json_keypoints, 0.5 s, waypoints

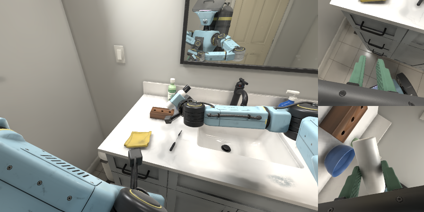R 552 -386 151, 91 -32 -27, 41 59 69, 40. L 283 -66 94, 58 -12 -81, -53 -81 -26, 22. Camera 100 -43 469, 74 -41 -53, -48 -88 0
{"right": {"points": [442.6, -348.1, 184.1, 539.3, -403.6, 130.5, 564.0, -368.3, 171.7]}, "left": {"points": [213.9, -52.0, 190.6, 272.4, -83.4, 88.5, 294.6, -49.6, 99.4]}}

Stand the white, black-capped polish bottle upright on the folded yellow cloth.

{"right": {"points": [419.6, -255.5, 146.0, 536.7, -283.2, 121.8, 540.6, -235.4, 141.7]}, "left": {"points": [213.9, -51.9, 190.8, 272.3, -83.3, 88.6, 294.5, -49.5, 99.5]}}
